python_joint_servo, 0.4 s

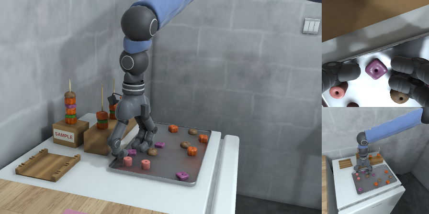R joints 102 26 -120 99 -64 6 -77, 773 -109 10, 0 0 -100, -51 -86 0, 40, tips 0 -32 159, 15 30 160, -15 30 160. Torso joints 712. Base. Camera 625 708 419, 8 -95 -31, -99 -11 6
arm.servo_j([1.773, 0.447, -2.096, 1.725, -1.112, 0.112, -1.352])
arm.gripper.move(0.040)
arm.move_thumb(0.000, -0.032, 0.159)
arm.move_index(0.015, 0.030, 0.160)
arm.move_middle(-0.015, 0.030, 0.160)
torso.move(0.712)
base.move(0.000, 0.000, 0.000)

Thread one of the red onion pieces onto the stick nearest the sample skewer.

arm.gripper.move(0.026)
arm.move_thumb(0.000, -0.025, 0.159)
arm.move_index(0.015, 0.023, 0.160)
arm.move_middle(-0.015, 0.023, 0.160)
